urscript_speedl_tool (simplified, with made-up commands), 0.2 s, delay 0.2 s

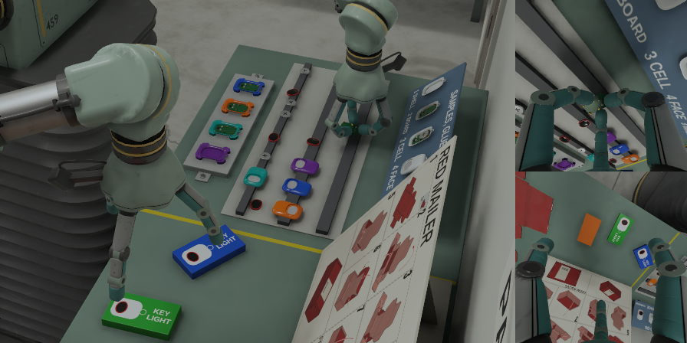R -118 726 687, 0 100 0, 36 0 93, 142, tips 0 -82 147, 71 41 147, -71 41 147. L 194 927 1160, 1 100 0, 91 -1 -42, 19, tips 0 14 132, 18 -10 132, -16 -9 132. Camera 946, 1 66 75, 100 -2 0

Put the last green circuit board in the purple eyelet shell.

right: speedl(in_tool([0.000, 0.000, 0.000, 0.00, 0.00, 0.00]), a=5)
right: rq_move(0)
right: set_thumb([0.000, 0.000, 0.000])
right: set_index([0.000, 0.000, 0.000])
right: set_middle([0.000, 0.000, 0.000])
left: speedl(in_tool([-0.116, -0.089, -0.010, 0.00, 0.00, 1.62]), a=5)
left: rq_move(247)
left: set_thumb([0.000, 0.000, 0.000])
left: set_index([0.000, 0.000, 0.000])
left: set_middle([0.000, 0.000, 0.000])
